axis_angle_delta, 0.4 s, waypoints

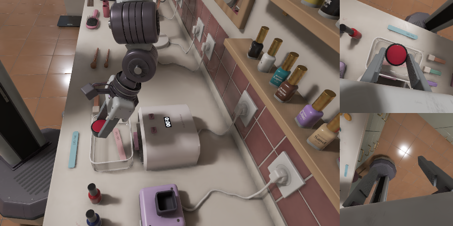R 521 -420 277, 0 0 -100, 0 -100 0, 104. L 513 72 111, -30 -36 -88, -77 64 0, 50. Camera 822 -144 570, -31 60 -73, 82 56 11

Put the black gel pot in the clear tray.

right position: 0.0 0.0 0.0; rotation: -0.97 -0.23 -0.02 0.1
left position: 0.0 0.2 -4.3; rotation: 0.08 0.10 -0.99 0.5; gripper: 4.0
